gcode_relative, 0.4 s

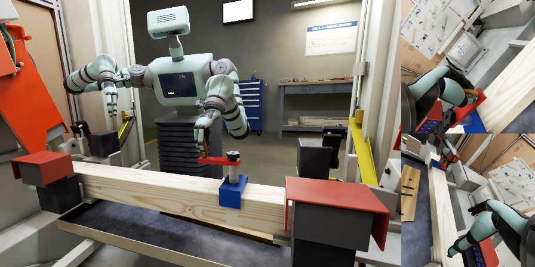R 527 -112 798, -1 0 -100, 82 58 -1, 81, tips 13 -10 103, 18 89 104, 3 90 105. L 624 254 701, 6 -1 -100, -98 16 -6, 11, tips 12 -27 104, 17 -49 105, 3 -51 105. Base. Camera 1166 413 870, -93 -29 -21, -28 96 -4

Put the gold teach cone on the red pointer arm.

T2 G91 G1 X0.6 Y0.8 Z-1.3 A0.1 B1.1 C0.0 S0.0
